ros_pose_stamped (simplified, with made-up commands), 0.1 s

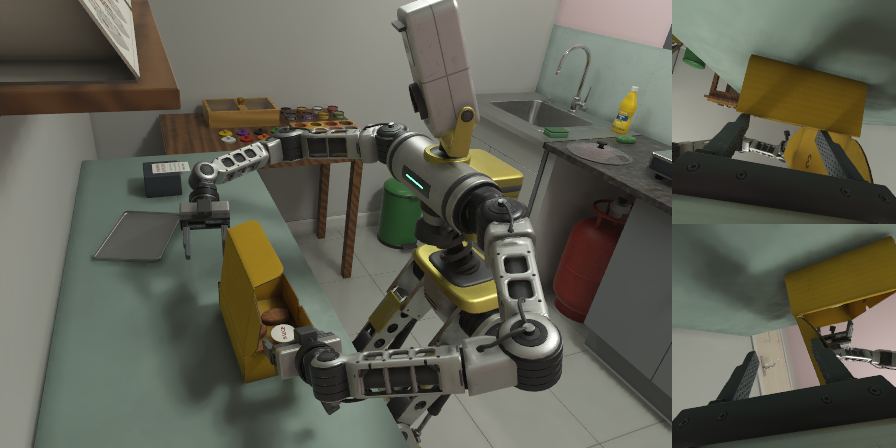R 558 -100 130, 13 87 -47, -99 14 -1, 69. L 446 175 84, 1 -90 -44, 100 1 0, 86. Base. Camera 672 839 742, -36 -79 -49, -93 37 7
right_pose: {position: {x: 0.5580, y: -0.0997, z: 0.1298}, orientation: {x: -0.563, y: 0.646, z: 0.335, w: 0.391}}
right_gripper: {position: 0.0690}
left_pose: {position: {x: 0.4456, y: 0.1752, z: 0.0838}, orientation: {x: 0.596, y: 0.605, z: -0.372, w: 0.376}}
left_gripper: {position: 0.0863}
base: {forward: 0.0000, left: 0.0000, turn_left: 0.000}

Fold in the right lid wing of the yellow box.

right_pose: {position: {x: 0.5405, y: -0.0671, z: 0.1288}, orientation: {x: -0.599, y: 0.614, z: 0.357, w: 0.369}}
right_gripper: {position: 0.0696}
left_pose: {position: {x: 0.4447, y: 0.1772, z: 0.0709}, orientation: {x: 0.603, y: 0.609, z: -0.362, w: 0.367}}
left_gripper: {position: 0.0861}
base: {forward: 0.0000, left: 0.0001, turn_left: 0.000}
